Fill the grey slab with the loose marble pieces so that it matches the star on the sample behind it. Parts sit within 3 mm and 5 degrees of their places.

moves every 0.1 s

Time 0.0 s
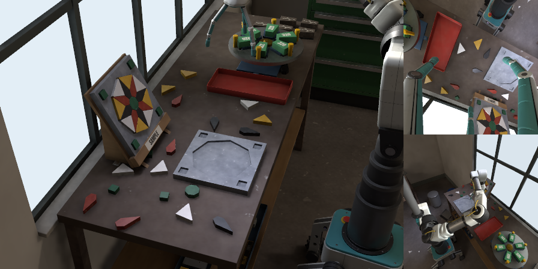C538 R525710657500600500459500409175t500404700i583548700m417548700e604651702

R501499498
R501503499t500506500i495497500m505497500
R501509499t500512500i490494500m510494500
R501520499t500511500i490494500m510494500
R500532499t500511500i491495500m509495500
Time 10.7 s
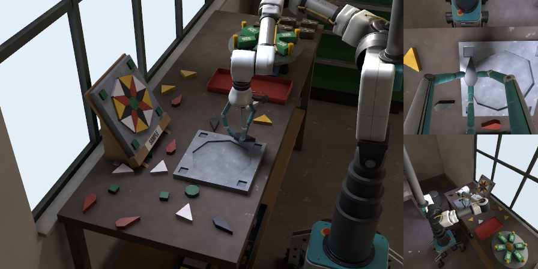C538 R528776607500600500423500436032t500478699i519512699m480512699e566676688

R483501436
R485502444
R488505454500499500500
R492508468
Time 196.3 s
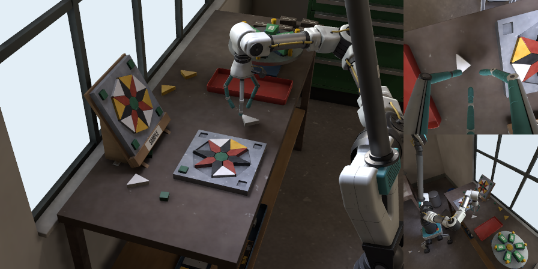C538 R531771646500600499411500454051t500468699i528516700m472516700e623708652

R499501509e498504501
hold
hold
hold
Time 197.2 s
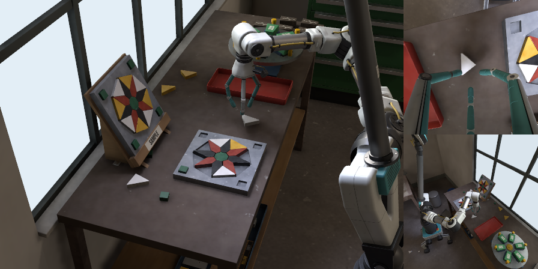C538 R533773648500600500413500451051t500468699i528516700m472516700e625710653

R519512496500470500500
R516514497500467500500
R510515497500469500500e509509503
R506515498500473500500e506507502
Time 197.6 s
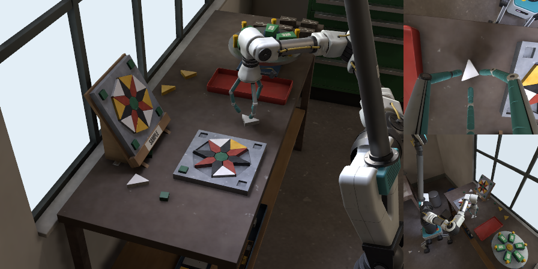C538 R539777648500600500434500425051t500468699i528516700m472516700e630714654

R503511498500481500500e501505501
Re500504501
hold
hold
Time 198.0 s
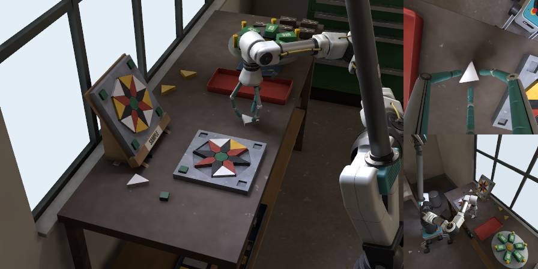C538 R539780647500600500447500415051t500468699i528516700m472516700e631715655

hold
hold
R501500498
R501502499
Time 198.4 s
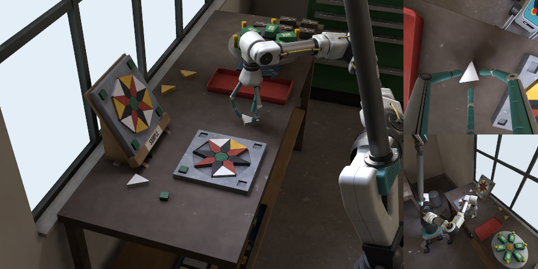C538 R539780647500600500447500415051t500468699i528516700m472516700e631715655

R501505499
R501506499
R501508498
R501509498
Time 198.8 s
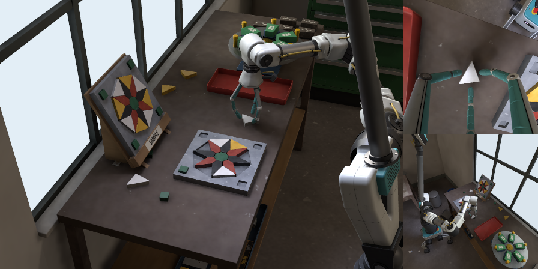C538 R539783647500600500447500415051t500468699i528516700m472516700e631716655

R501508498
R500506499
R500503499
R500501499
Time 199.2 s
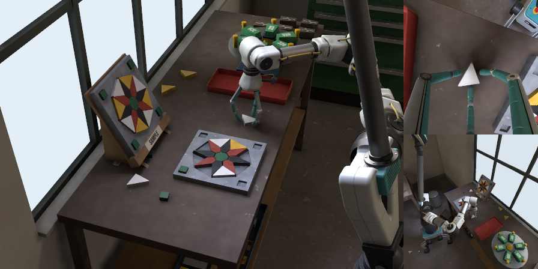C538 R540785647500600500447500415051t500468699i528516700m472516700e632717655

hold
Rt500502500i497498500m503498500
Rt500505500i495497500m505497500
Ri495497500m505497500
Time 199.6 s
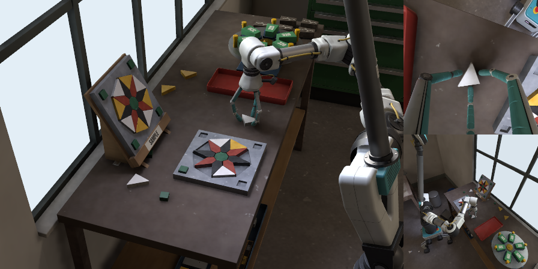C538 R539785647500600500447500415045t500471699i525514700m475514700e632717655

Rt500505500i495497500m505497500
Rt500505500i495497500m505497500
Rt500505500i495497500m505497500
Rt500501500i498499499m503499499
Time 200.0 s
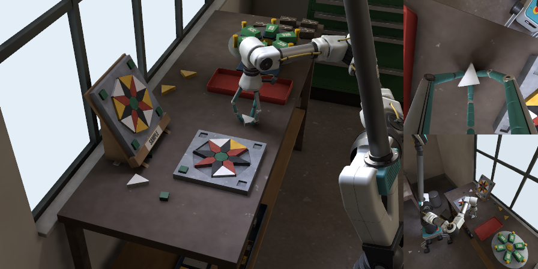C538 R539785647500600500447500415035t500476700i520512700m480512700e632717655

Rt500505498i493496497m508496497
Rt500507497i490494496m510494496
Rt500507498
hold
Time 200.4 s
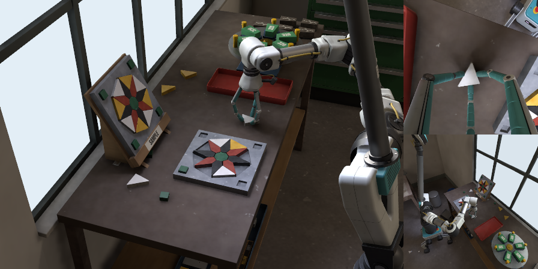C538 R539785647500600500447500415033t500476699i520511699m481511699e632717655

Rt500506499i491495498
hold
hold
R500492499500501500500
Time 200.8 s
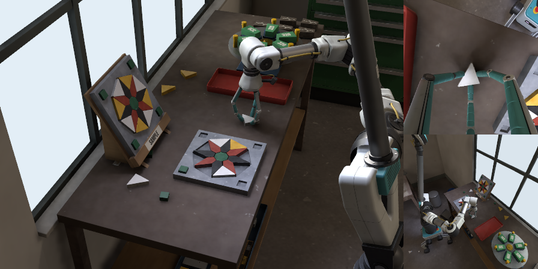C538 R539785647500600500447500415033t500476699i520511700m481511699e632717655

R500485497500502500500
R499477492500505500500
R498472483500510500500
R496473468500516499500
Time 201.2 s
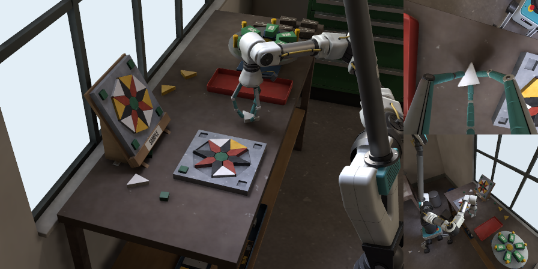C538 R539779645500600500442500419033t500476699i520511700m481511699e631715655

R494478454501522500500e485483494
R492486440500527499500e481481494
R491492432500532500500e477481491
R490496427500535500500e473482490
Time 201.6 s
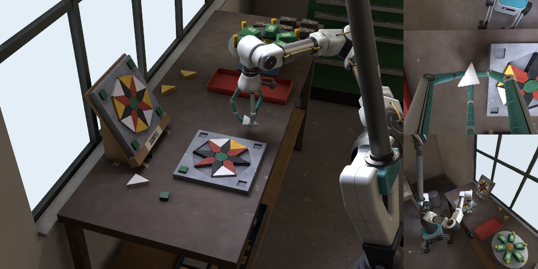C538 R537775627500600501420500439033t500476699i520511700m481511699e626709653

R489498426500536500500e468482489
R490498426500536500500e467479486
R491499428499534500500e465479484
R492501435499529500500m508495497e468481484
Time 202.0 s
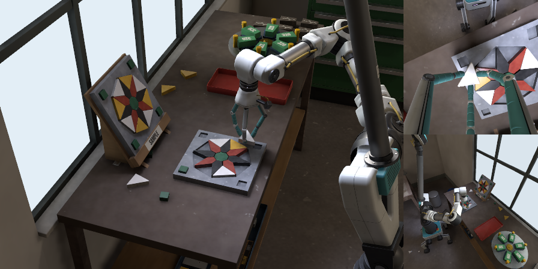C538 R533775604500600501404501473033t500476699i520511700m481511699e615702648

R493502445499524500500
R495503460499518500500
R497505472499512500500
R499504484500507500500
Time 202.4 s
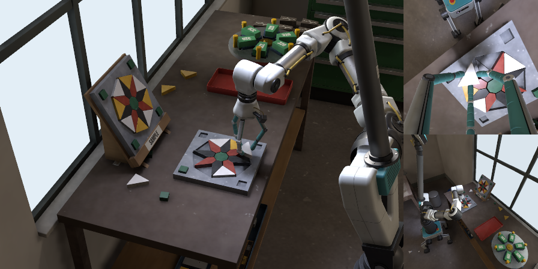C538 R532776592501600500400501492033t500476699i519511700m480511699e607697644

hold
R500500496500501501500
hold
hold
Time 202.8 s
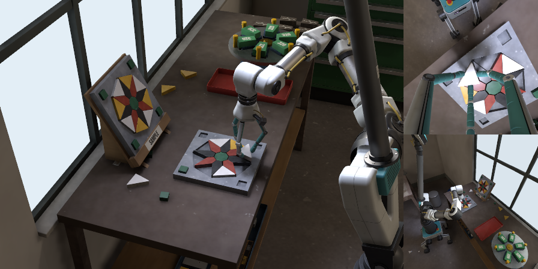C538 R532777590500600500400500494033t500476699i519511700m480511699e606697643

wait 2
R500500499
hold
R500502499
R500503498i492494497m508494498
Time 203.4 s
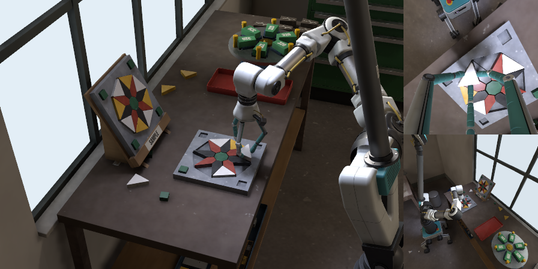C538 R532777591500600500400500494033t500476699i519511700m480511699e606697643

R500505498
R499506498
hold
R499502499
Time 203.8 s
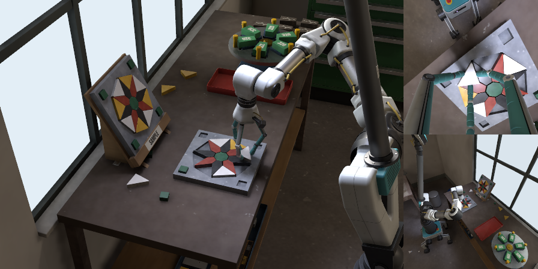C538 R531780590500600500400500494033t500476699i519511699m480510700e605698644

hold
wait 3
Rt500505498i494496498m506496498
Rt500502500i498499500m502499500
Rt500499500i501500500m499500500
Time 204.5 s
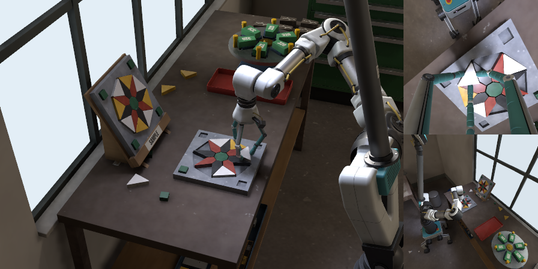C538 R531780591500600500400500494034t500475699i520511699m480510700e605698644

Rt500499500i501501500m499501500
Rt500498500i502501500m498501500
Rt500498500i502501500m498501500
Ri503502500m496502500
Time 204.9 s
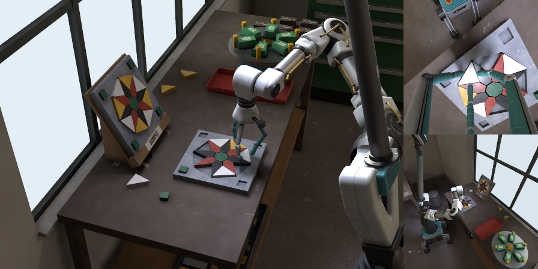C538 R531780591500600500400500494039t500473699i522512700m478512700e605698644

Ri503502500m497502500
hold
Rm500501500
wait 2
R499491498t500498500i501501500m498501500
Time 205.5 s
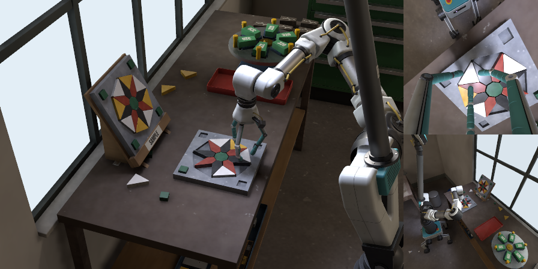C538 R531780591500600500400500494043t500472699i525514700m475514700e605698644

R495483495
R483478488500501500500i501501500m499501500
R469479479500503500500e471487481
R455485469500504499500e453488471
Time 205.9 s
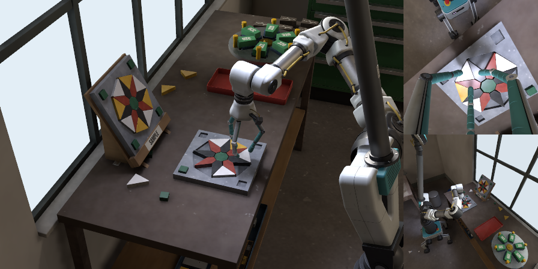C538 R527774588500600500400500495047t500470699i526515700m474515700e601696641

R444490462501505500500e443491464
R438495458501505500500e439497460
R436498457500506501500e439499456
R436499457500506501500
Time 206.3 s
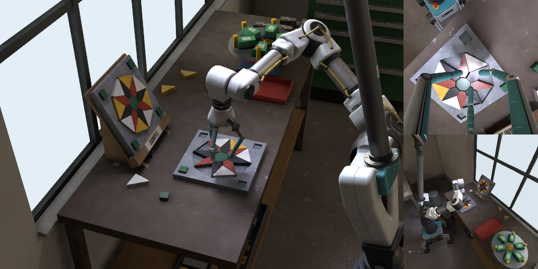C538 R509772576501600501400501500047t500470699i526515700m474515700e583693628

R436500457500507501500
R435500457500507501500
R435499456500506501500e448513443
R435500456500506501500e450514436
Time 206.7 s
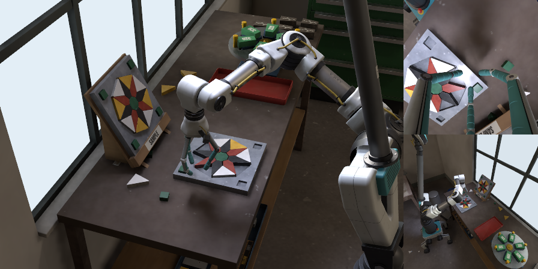C538 R488772563501600500400501508047t500470699i526515700m474515700e565695611

R437502457500506501500
R443508461500505501500
R452515467500505501500
R467520478
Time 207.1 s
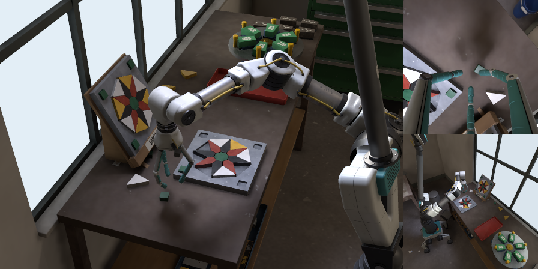C538 R470775550501600500401501514047t500470699i526515700m474515700e552701591

R481522487
R492516494
R498509498500501501500
hold
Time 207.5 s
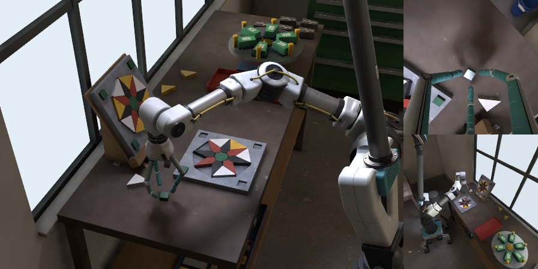C538 R465780547501600500401501515047t500470699i526515700m474515700e548706586

hold
hold
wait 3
R501499500
hold
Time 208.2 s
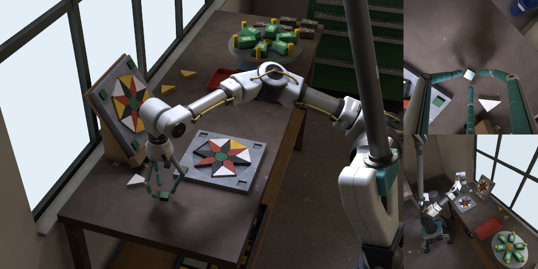C538 R465781547501600500401501516047t500470699i526515700m474515700e548706586

hold
R501501499
R501503499
R501506499
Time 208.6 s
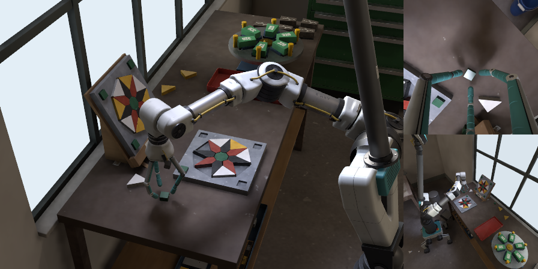C538 R465781547501600500401501516047t500470699i526515700m474515700e548707586

R501508499e498505499
R501510499e499504499
R501510498
R501509498
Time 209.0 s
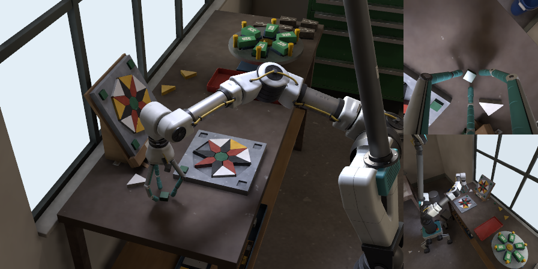C538 R465785547501600500401501516047t500470699i526515700m474515700e548707586

R501507499
hold
hold
R501500499
Rt500505500i495497500m505497500
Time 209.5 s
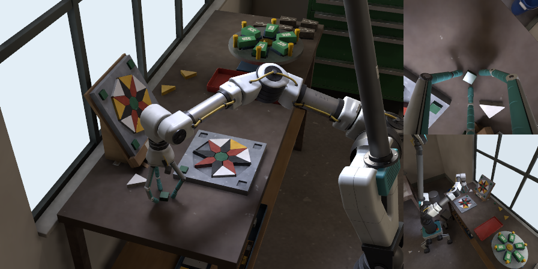C538 R465786547501600500401501516047t500470699i526515700m474515700e548708587

hold
Rt500505500i495497500m505497500
Rt500505500i495497500m505497500
Rt500505500i495498500m505497500
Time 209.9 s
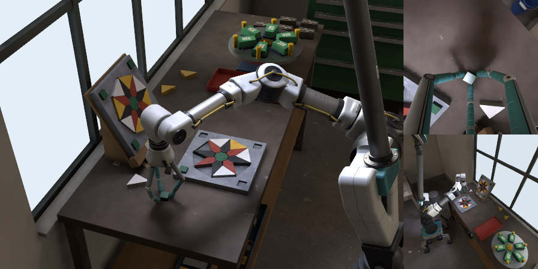C538 R465786547501600500401501516033t500477699i520511700m480511700e548708587

Rt500505500i495497500m505497500
Rt500502499i496498498m505498498
Rt500506498i491495496m510495496
Ri490495496
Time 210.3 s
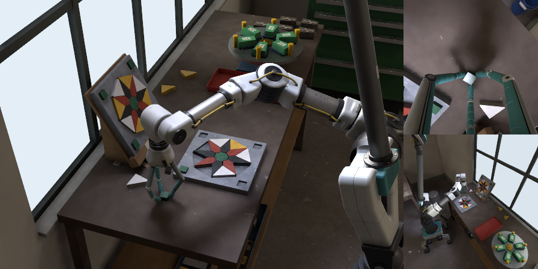C538 R465786547501600500401501516029t500479699i518510699m482510700e548708587

Rm509495497
hold
hold
R501492499
R502484500
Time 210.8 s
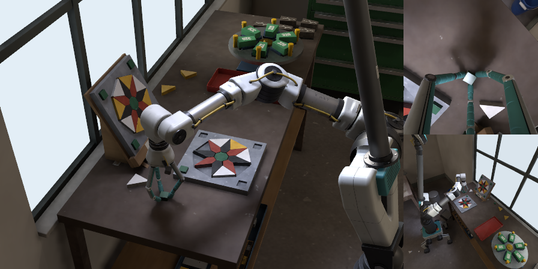C538 R465786547501600500401501516028t500479699i518510699m482510699e548708587

R509474505
R519470513501501501500
R534473524501502500500e524476537
R547480533500503500500e533476552
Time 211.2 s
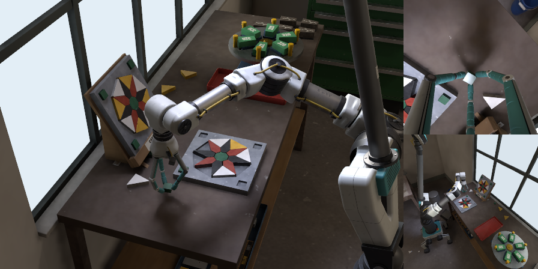C538 R469778551500600501401500517028t500479699i518510699m482510699e552702592

R556488539500503500500e541479561
R561493542500503500500e545483562
R563497543500503500500
R563498543500503499500
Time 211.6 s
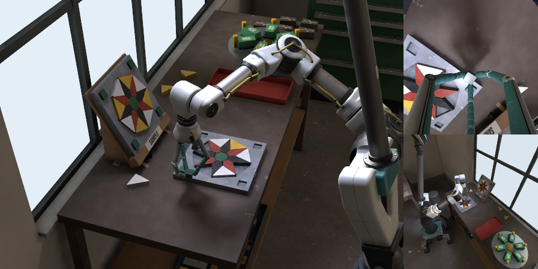C538 R487775564499600501402499520028t500479699i518510699m482510699e566695612

R562499543500504499500
R562499543500504499500e555493547
R562499543500504499500e558493543
R562499543500503499500
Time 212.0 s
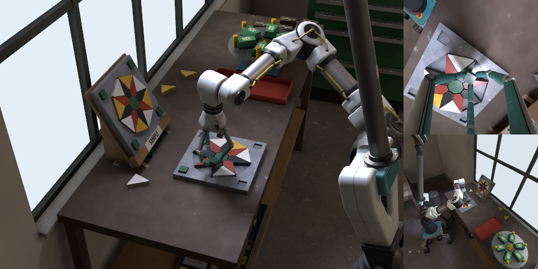C538 R506775578499600500403499524028t500479699i518510699m482510699e583692628

R562499542500503499500t500506498m509497497
R562500543500503499500
R562499542500504499500e565510534
R561500541e566512530
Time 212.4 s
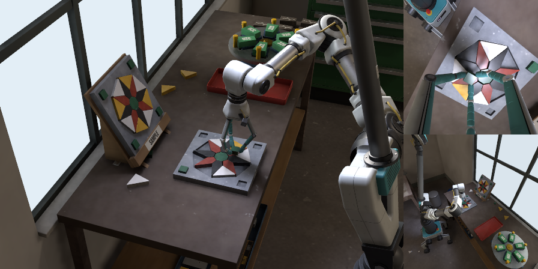C538 R525776592499600500404499527028t500480699i518510699m482510699e604694641

R555502537500503499500e560513524
R546505531e552516520
R533509522e538514514
R521511513501501499500e523513510
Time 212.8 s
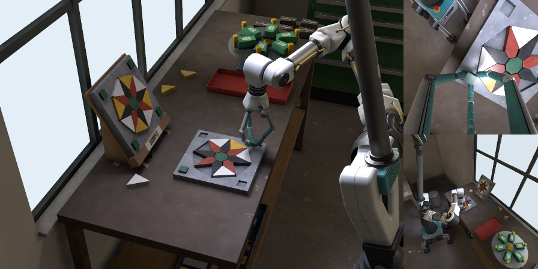C538 R541777604499600500405499530028t500480699i518510699m482510699e622698648

R511509506e510508505
hold
hold
hold
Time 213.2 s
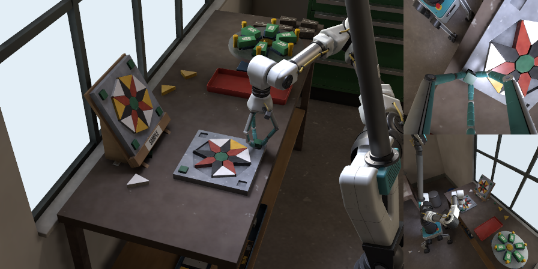C538 R544780605500600500405500530028t500480699i518510699m482510699e624699649

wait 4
R499498499
hold
hold
R500499498
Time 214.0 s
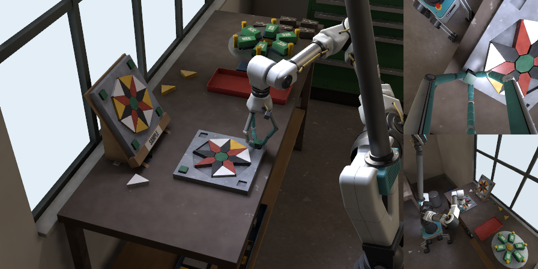C538 R543780605500600501405500530028t500480699i518510699m482510699e624699649

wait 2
Rt500505499i490497497m510496497
R501499498
R501500498
R501501498
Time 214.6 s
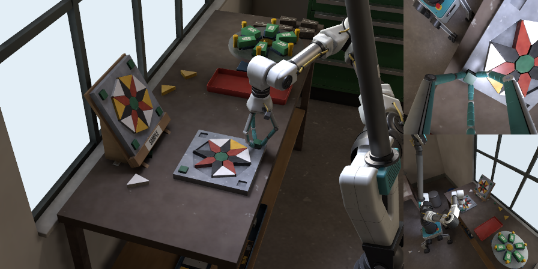C538 R543780605500600501405500530028t500480699i518511699m482510699e624699649

R501502499
R501503499
R501503499
hold
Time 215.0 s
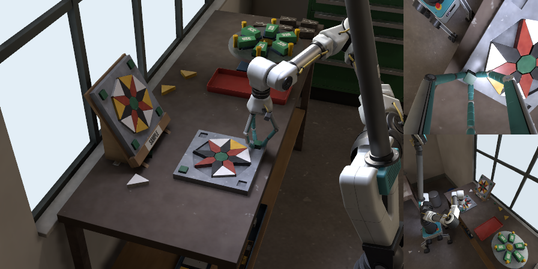C538 R544781605500600501405500530028t500480699i518511699m482510699e624700649

hold
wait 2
Rt500502500i495498499m505498499
Rt500501500i500500501m500500501
Rt500499500i501501500m499500500
